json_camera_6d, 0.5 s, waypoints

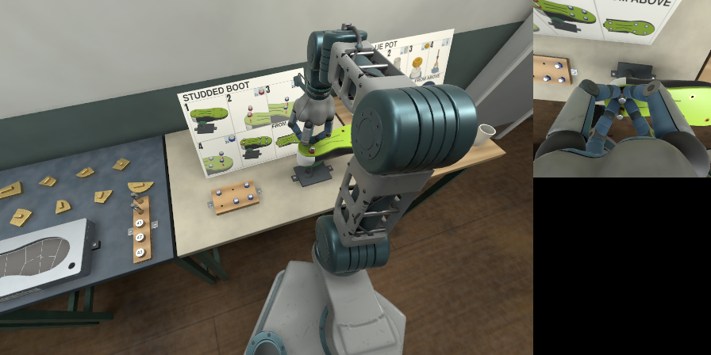R 125 -122 674, 0 54 84, 94 30 -19, 16, tips 0 -17 157, 16 0 158, 0 18 157, -16 0 157. Base. Head 25 57. Camera 1494, 0 -54 -84
{"arm": {"position": [0.125, -0.122, 0.674], "rotation": [0.354, -0.788, 0.505, 0.935, 0.299, -0.189], "gripper": 0.016, "thumb": [0.000, -0.017, 0.157], "index": [0.016, 0.000, 0.158], "middle": [0.000, 0.018, 0.157], "ring": [-0.016, 0.000, 0.157]}, "base": [0.000, 0.000, 0.000], "head": [0.441, 1.003]}

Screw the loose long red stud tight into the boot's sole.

{"arm": {"position": [0.124, -0.122, 0.674], "rotation": [0.533, -0.713, 0.455, 0.846, 0.451, -0.286], "gripper": 0.025, "thumb": [0.000, -0.022, 0.157], "index": [0.022, 0.000, 0.158], "middle": [0.000, 0.023, 0.157], "ring": [-0.021, 0.000, 0.158]}, "base": [0.000, 0.000, 0.000], "head": [0.441, 1.003]}
